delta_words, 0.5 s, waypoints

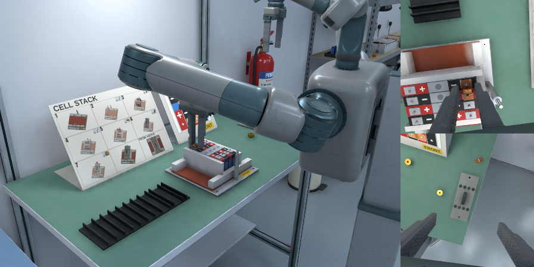R 313 281 1595, 0 100 0, 55 0 84, 117. L -8 552 1186, 0 100 0, -76 0 65, 30. Base. Camera 1510, 0 40 92, 100 -1 0

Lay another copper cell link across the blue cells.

R left 51 down 18 away 25 cw 45 close 69 L left 11 up 63 near 15 close 2 B500500500
